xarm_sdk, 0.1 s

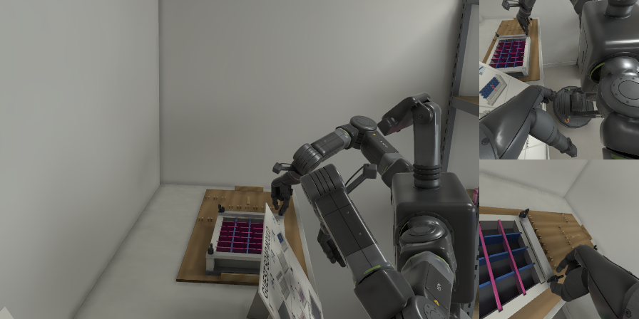R 447 -283 94, 1 1 -100, 73 -69 0, 11, tips 15 28 124, 15 65 125, 6 44 74, -10 40 66, -22 39 60. L 177 263 201, -58 5 -81, -35 89 30, 96, tips 15 12 123, 21 -106 124, 4 -106 125, -13 -107 122, -28 -104 102. Base. Camera 201 1240 659, 24 -94 -25, -97 -26 4
right.set_servo_cartesian([447.1, -283.4, 94.2, 180.0, -0.5, 46.7])
right.set_gripper_position(96)
right.move_thumb(14.8, 28.3, 124.2)
right.move_index(15.0, 64.6, 125.4)
right.move_middle(5.9, 43.7, 74.4)
right.move_ring(-9.6, 40.0, 65.7)
right.move_little(-21.7, 39.1, 59.9)
left.set_servo_cartesian([177.4, 262.7, 200.8, 160.0, -29.9, -148.5])
left.set_gripper_position(850)
left.move_thumb(15.1, 12.0, 123.1)
left.move_index(21.1, -105.7, 124.2)
left.move_middle(4.0, -106.2, 125.3)
left.move_ring(-12.5, -106.9, 121.5)
left.move_little(-28.1, -104.4, 102.2)
base.move(0.0, 0.0, 0.0)

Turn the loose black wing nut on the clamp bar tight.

right.set_servo_cartesian([447.0, -284.0, 107.5, 180.0, -0.5, 46.5])
right.set_gripper_position(149)
right.move_thumb(14.8, 22.3, 124.2)
right.move_index(15.0, 70.6, 125.4)
right.move_middle(5.7, 43.7, 74.5)
right.move_ring(-9.6, 40.0, 65.8)
right.move_little(-21.5, 39.1, 60.0)
left.set_servo_cartesian([177.3, 262.2, 200.9, 160.0, -29.8, -148.5])
base.move(0.0, -0.1, 0.0)
